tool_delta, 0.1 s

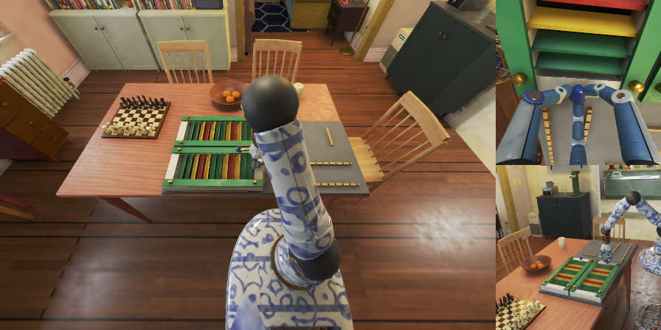R 50 700 458, 0 100 0, 44 -1 90, 23, tips 0 -19 146, 17 9 145, -17 10 146. Base. Head 0 57. Camera 784, 0 84 54, 100 0 0

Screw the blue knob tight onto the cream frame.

R499501501500500553485t500519490i478490486m521487487 B500500500 E500500
